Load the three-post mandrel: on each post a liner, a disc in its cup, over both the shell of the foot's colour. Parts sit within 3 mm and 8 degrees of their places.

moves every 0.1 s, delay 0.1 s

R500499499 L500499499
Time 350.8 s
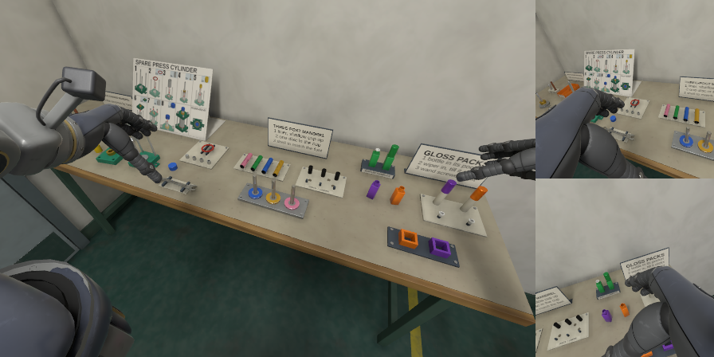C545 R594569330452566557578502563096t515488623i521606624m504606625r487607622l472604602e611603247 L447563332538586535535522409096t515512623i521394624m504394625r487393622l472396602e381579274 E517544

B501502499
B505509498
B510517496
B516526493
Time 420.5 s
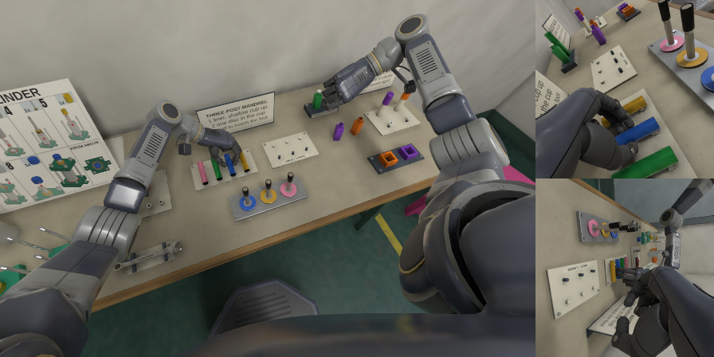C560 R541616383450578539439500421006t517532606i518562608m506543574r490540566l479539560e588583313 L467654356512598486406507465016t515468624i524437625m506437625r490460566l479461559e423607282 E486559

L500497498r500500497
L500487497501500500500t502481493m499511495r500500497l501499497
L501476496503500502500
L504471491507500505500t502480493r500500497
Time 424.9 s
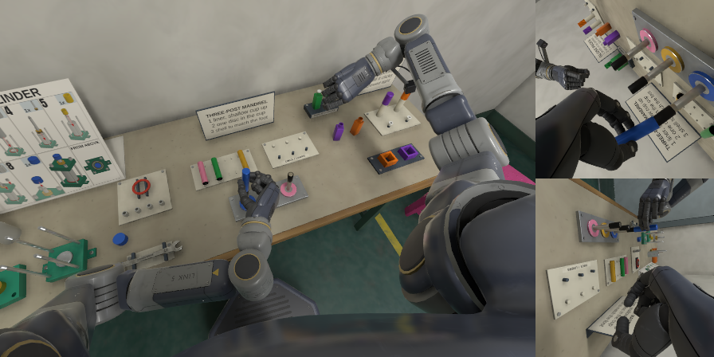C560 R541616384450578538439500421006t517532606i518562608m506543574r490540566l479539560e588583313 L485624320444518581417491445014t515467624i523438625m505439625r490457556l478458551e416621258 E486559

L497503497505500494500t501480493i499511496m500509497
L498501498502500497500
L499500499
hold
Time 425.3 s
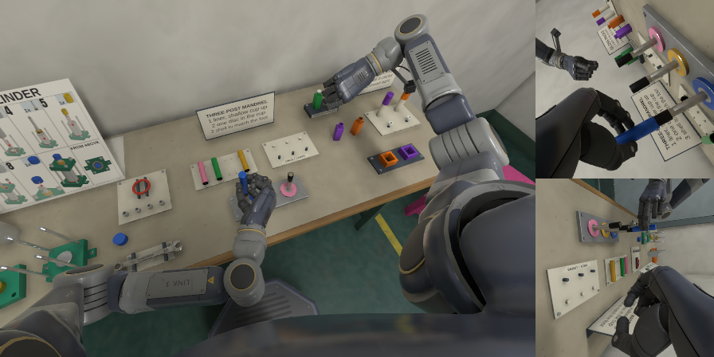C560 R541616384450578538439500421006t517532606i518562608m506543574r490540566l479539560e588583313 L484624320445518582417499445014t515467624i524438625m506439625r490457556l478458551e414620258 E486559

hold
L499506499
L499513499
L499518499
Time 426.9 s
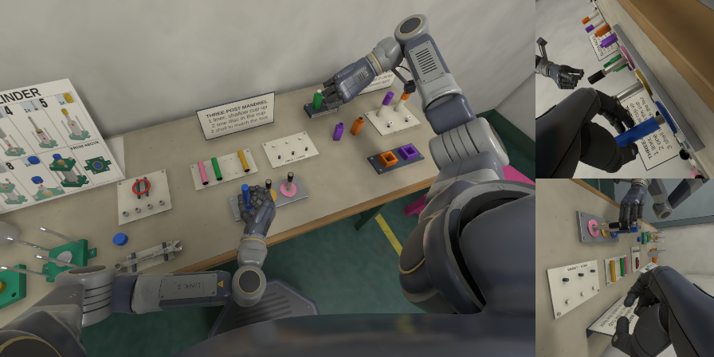C560 R541616384450578539439500421006t517532606i518562608m506543574r490540566l479539560e588583313 L484641320445518582417498445023t515472624i524434625m506434626r490457556l478458551e414620258 E486559

L499486499i500498500r500501505l501502506
L499471499r500501503l500500504
L498463503496501498500
L498463508491501495500r500500502l500500502
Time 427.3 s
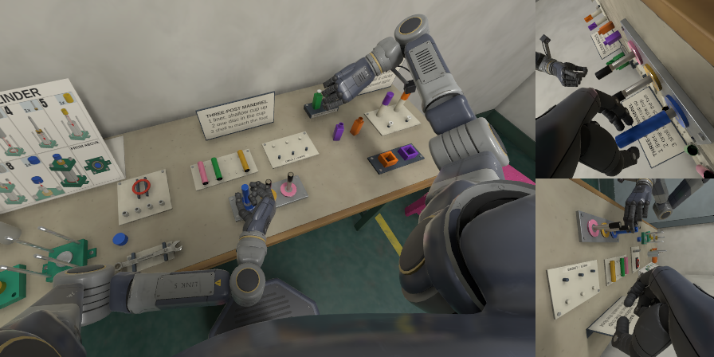C560 R541616384450578539439500421006t517532606i518562608m506543574r490540566l479539560e588583313 L484632320446519582417498445030t515475624i524431625m506430626r490459561l478460557e413620258 E486559

L497471512488502493500m500501499r500500502
L496483514486503492500
L495490516485503491500r500500502l501500501
L496494516485502491500t500498500i500502500m500502500r500500503l501501502
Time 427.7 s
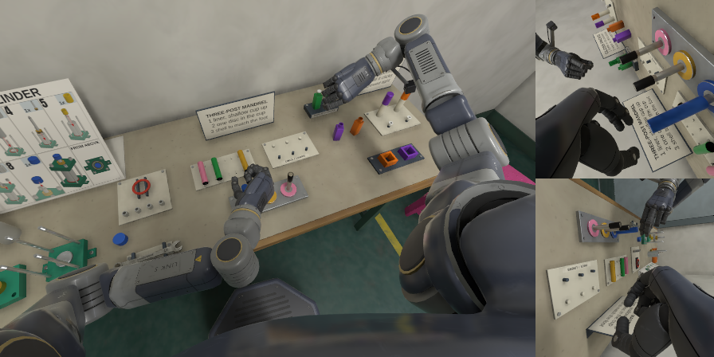C560 R541616384450578539439500421006t517532606i518562608m506543574r490540566l479539560e588583313 L483623326451541577415497448030t515476624i524431625m506431625r490460563l478460558e413620258 E486559

L497497515485502491500t501497500i499501500m500501500r500500502l501501501
L496499515485503491500t500499500i500501500
L496500516485503491500t501496500i500502500m500501500
L495501516484503491500t501489498i499506499m500505499r500500498l500499498
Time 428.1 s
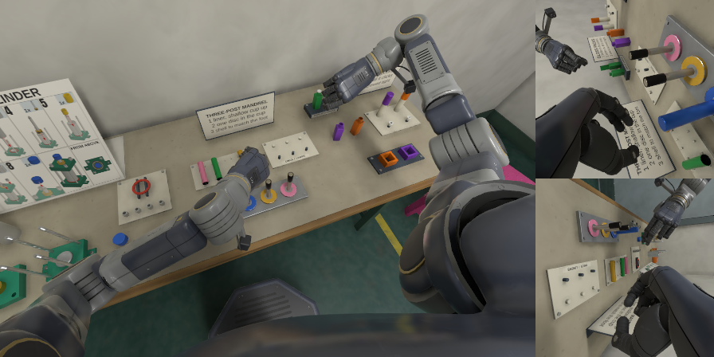C560 R541616384450578539439500421006t517532606i518562608m506543574r490540566l479539560e588583313 L482622333461564567412497452027t515474624i524432625m506432625r490460566l479461559e412617263 E486559

L496503515484503491500t500499500i499500500m501500500r500500501l500499500
L496505516484502491500t500493498i499504499m500504499r500500499l500500499
L496506516484502491500t499505501i501499501m500499501r500500501l500500501
L496508516485503491500
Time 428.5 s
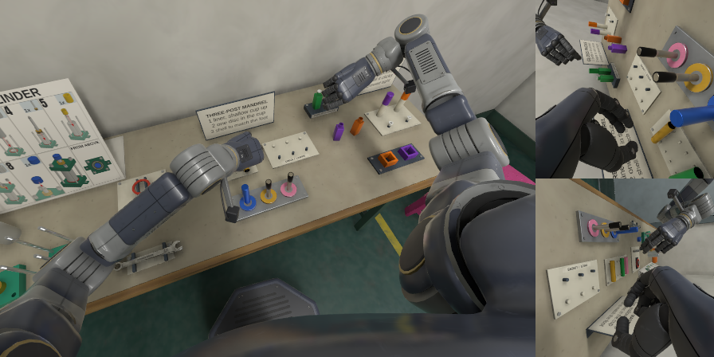C560 R541616384450578539439500421006t517532606i518562608m506543574r490540566l479539560e588583313 L481625340473583549410497456017t515467623i523436625m506435624r490460565l479461559e410611269 E486559

L495510516485503490500m500499501l500500501
L495512516485502490500
L496515516484502491500
L496516517484503491500
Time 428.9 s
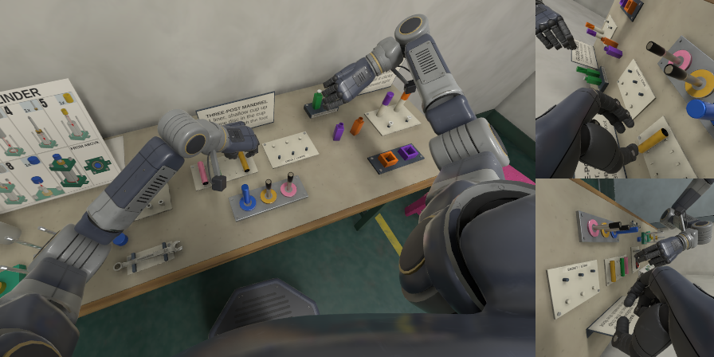C560 R541616384451578539439500421006t517532606i518562608m506543574r490540566l479539560e588583313 L479631348489596526408500460022t515472624i524435626m506434625r490460566l479461560e411607274 E486559

L496518517485503491500
L495520516485502491500
L495521516485502491500
L495522516485503491500
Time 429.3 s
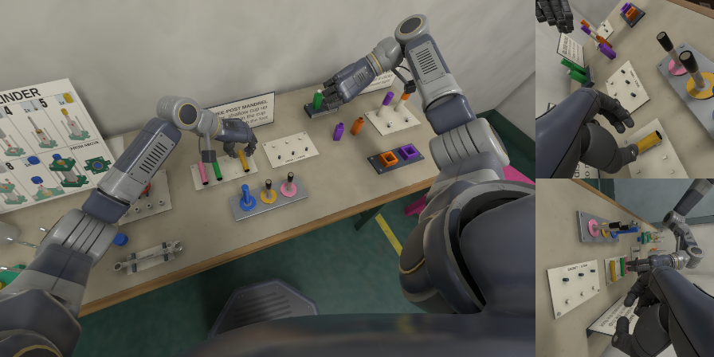C560 R541616383450578539439500421006t517532606i518562608m506543574r490540566l479539560e588583313 L478639355502600505407503463022t515472624i524435626m506435625r490460566l479461560e415604281 E486559

L496519514487502493500
L497514511490501495500
L497508505495501497500
hold
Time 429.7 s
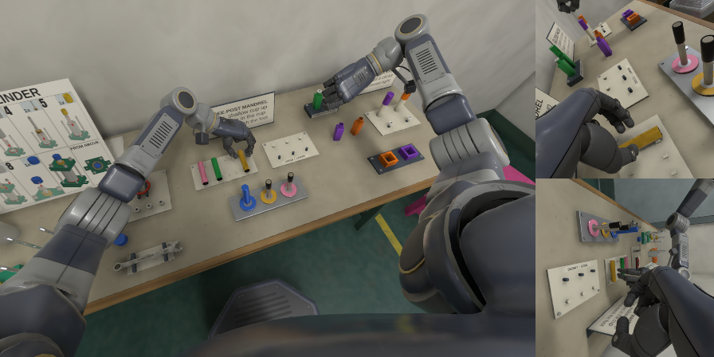C560 R541616383450578538439500421006t517532606i518562608m506543574r490540566l479539560e588583312 L477647360512598486406506466022t515472624i524435626m506435625r490460566l479461560e422599288 E486559

L498500499500499500500
hold
hold
L500506499
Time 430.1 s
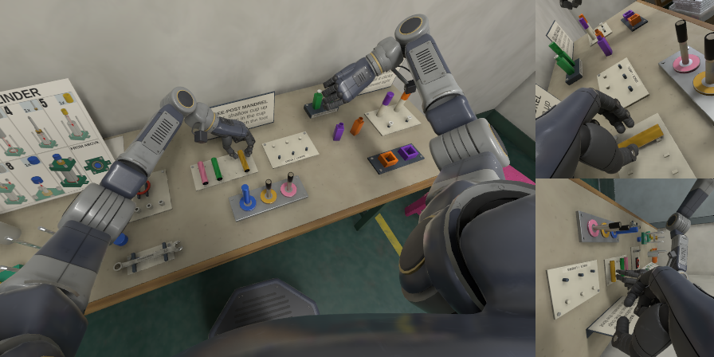C560 R541616383450578539439500421006t517532606i518562608m506543574r490540566l479539560e588584313 L477647360512598486407506465022t515472624i524435626m506435625r490460566l479461560e422599288 E486559

L500513498
L500514498
L499511498t500496500i500505500m500504500
L499507498t500495500i500506500m500505500
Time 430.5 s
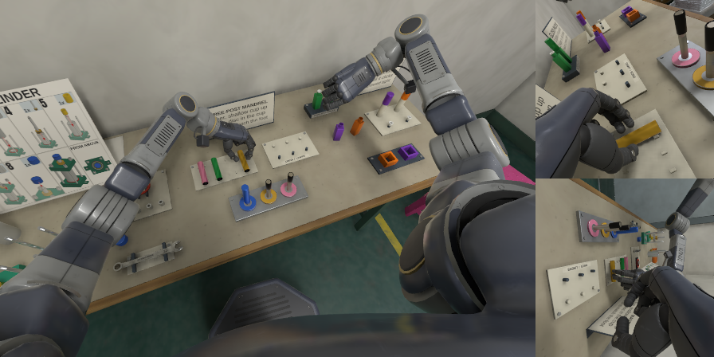C560 R541616383450578538439500421006t517532606i518562608m506543574r490540566l479539560e588584313 L477653360512598486407506465021t515471624i524435626m506435625r490460566l479461560e424600288 E486559

L499504499i500506500m500505500
Lt501500500i500502499m500501500
Lt501492498i499506498m500503498l500500499
L499500498t502484495i498509497m500507497r500500497l500500497
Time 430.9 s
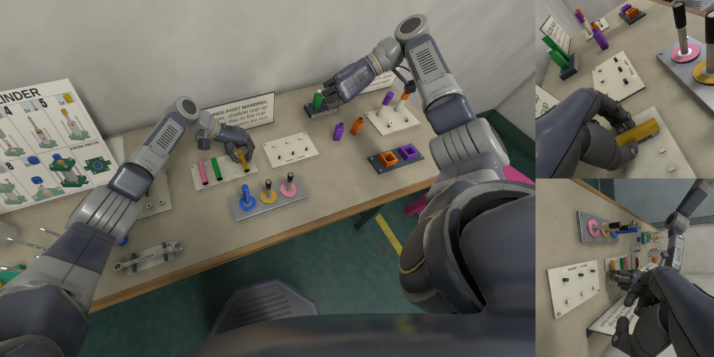C560 R541616383450578539439500421006t517532606i518562608m506543574r490540566l479539560e588584313 L477654360512598486407506465017t515470625i524438626m506438626r490460566l479461560e424601288 E486559

Lt502478492i498512496m499510495l501500497
L499497498
L500487498501500500500i498513496m499510496r500500497l501499498e494496501
L502476496503500501500l500500498e490496500
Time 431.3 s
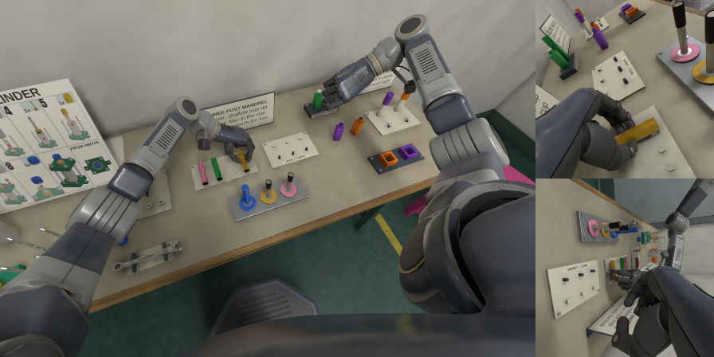C560 R541616383450578538439500421006t517532606i518562608m506543574r490540566l479539560e588584313 L477653360512598486407506465014t515467624i525439626m506439625r490460563l479461557e423600287 E486559

L505471492507500505500r500500497l500500498e486499495
L509471486511500509500i497512496r500500497l500500498
L511473484513500510500
L511476484514500510500r500499497l500499498
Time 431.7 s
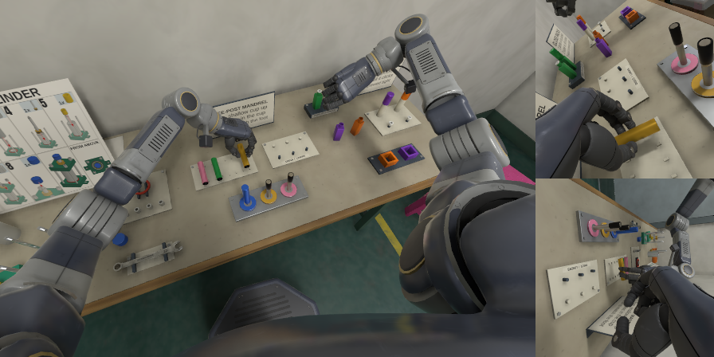C560 R541616383450578538439500421006t517532606i518562608m506543574r490540566l479539560e588583313 L480641357502600499406502465014t515468624i524439626m506439625r491460559l479460554e416601284 E486559

L511479484514501511500
L512480484514501511500
L512481485514500510500m500509496r499499499l500499499
L511483484513500510500
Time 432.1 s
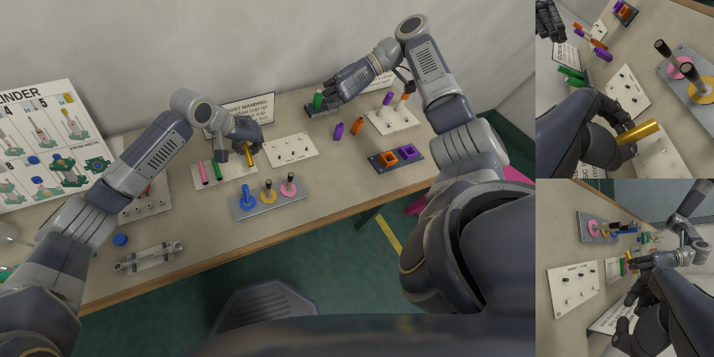C560 R541616383450578538439500421006t517532606i518562608m506543574r490540566l479539560e588583313 L485632351486597521406494465014t515468624i523439626m506439625r491459557l479459552e413601282 E486559

L510485484513500511500
L511487485514500511500r500499499l500499499
L511489485514500510500e504494507
L511490485514500510500
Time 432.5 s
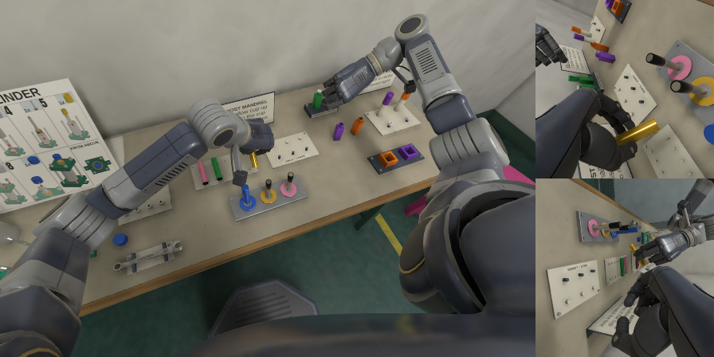C560 R541616383450578538439500421006t517532606i518562608m506543574r490540566l479539560e588583313 L489625345471587540408486463014t515468624i523439626m506439625r490458556l478458551e414599285 E486559

L510491485514500511500
L511492484513500511500
L511493485513500511500
L510494485514500511500
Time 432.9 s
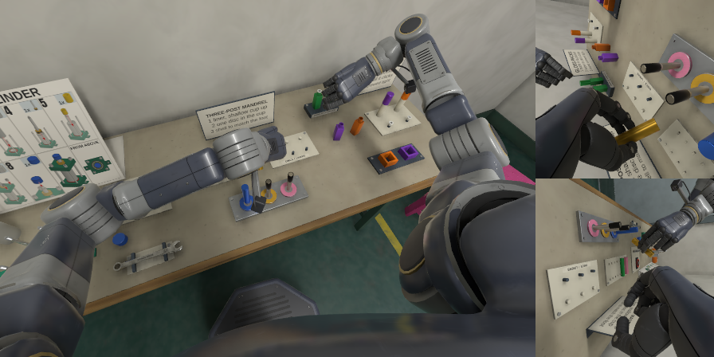C560 R541616383450578538439500421006t517532606i518562608m506543574r490540566l479539560e588583313 L494621340458570557411479459014t515468624i523439626m506439625r490458556l478458551e420597289 E486559

L510495485514501511500
L510496485514500510500
L510498486514500510500
L510501486514500511500
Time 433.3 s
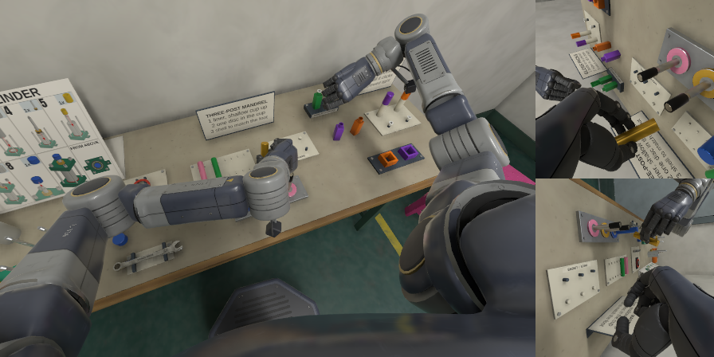C560 R541616384450578539439500421006t517532606i518562608m506543574r490540566l479539560e588583313 L498618334448549570415475454014t515468624i523439626m506439625r490458556l478458551e428596292 E486559

L510504486514500511500
L509506486513500510500e523498505
L508507488511500508500
L505506491508500506500
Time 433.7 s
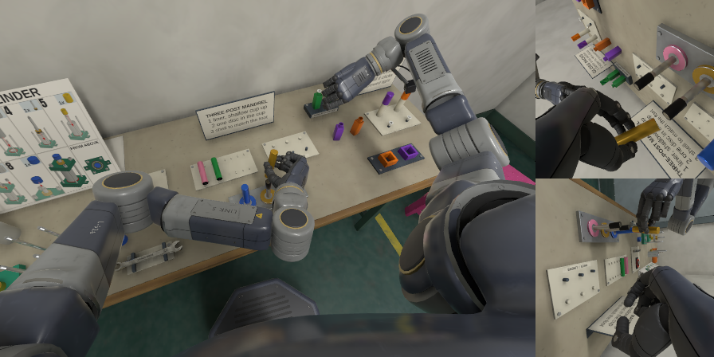C560 R541616384450578539439500421006t517532606i518562608m506543574r490540566l479539560e588583313 L502619329442525578419471449014t515468624i523439626m506439625r490458556l478458551e438596294 E486559

L502504495504500504500
hold
hold
hold
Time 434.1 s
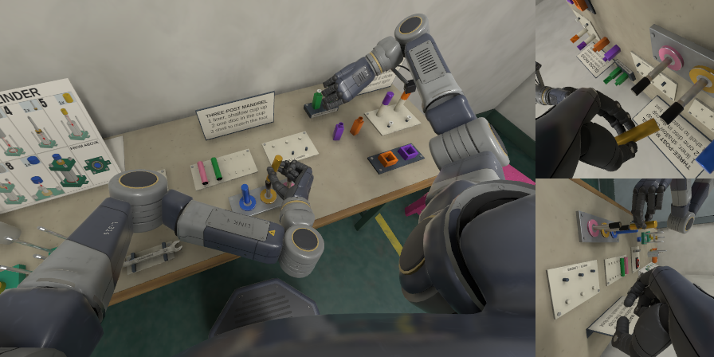C560 R541615384450578539439500421006t517532606i518562608m506543574r490540566l479539560e588583313 L504620328441517579420470447014t515468624i523439626m506439625r490458556l478458551e440596294 E486559

L499501499500500499500
L499503499
L498504499500499498500
L498503499
L498502499
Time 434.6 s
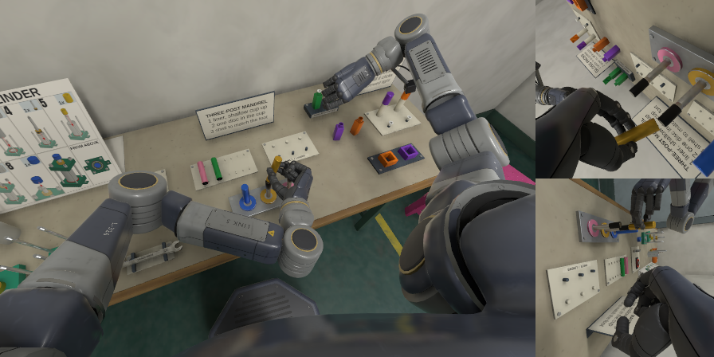C560 R541615384450578539439500421006t517532606i518562608m506543574r490540566l479539560e588583313 L503622328441519578420472447014t515468624i523439626m506439625r490458556l478458551e439597293 E486559

L497501498
L496500497
L496500496503501496500
L495501495506501491500
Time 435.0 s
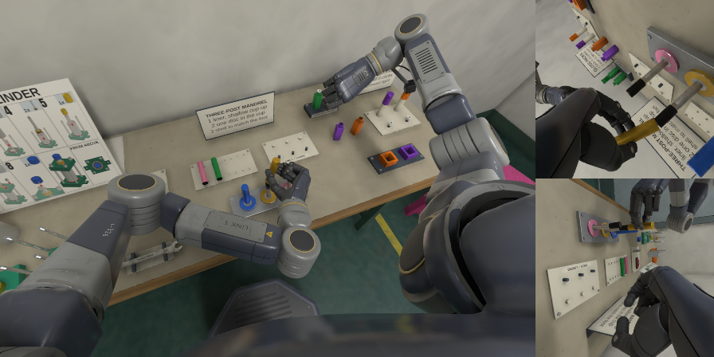C560 R541616384450578538439500421006t517532606i518562608m506543574r490540566l479539560e588583313 L502622327442519579419475447014t515468624i523439626m506439625r490458556l478458551e437598293 E486559

L494502495507500489500
L495502496507500489500
L496502496507500490500
L496503497506500491500t501480493m500508497r500499500
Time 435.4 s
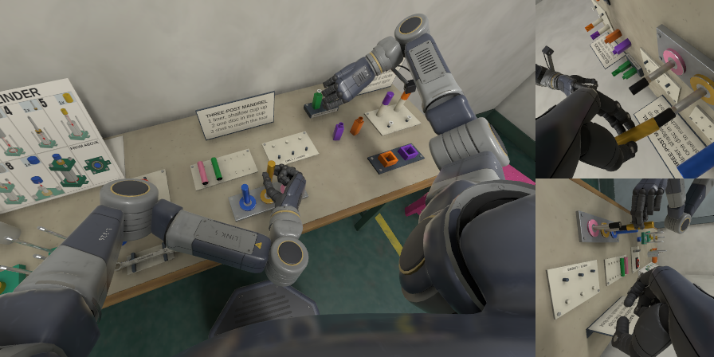C560 R541615384450578539439500421006t517532606i518562608m506543574r490540566l479539560e588583313 L500623326445520581417492445014t515468624i523439626m506439625r490458556l478458551e433600290 E486559

L497503498504500494500
hold
hold
L499501498
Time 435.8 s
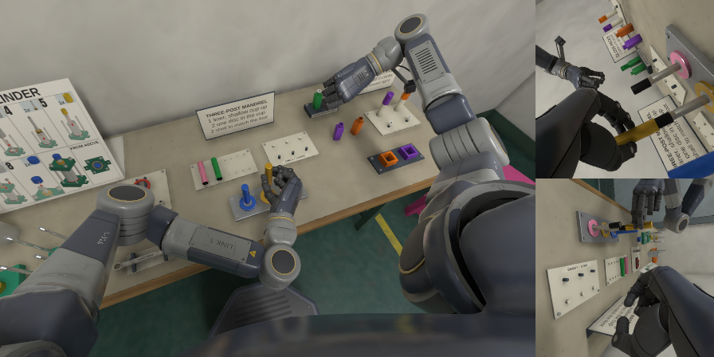C560 R541615384450578538439500421006t517532606i518562608m506543574r490540566l479539560e588583313 L500625326446520582416501445014t514468624i523439626m507439625r490457556l478458551e432601290 E486559

L499506498
L499512499e502501499
L499517499e502502498
L500520499e502505496
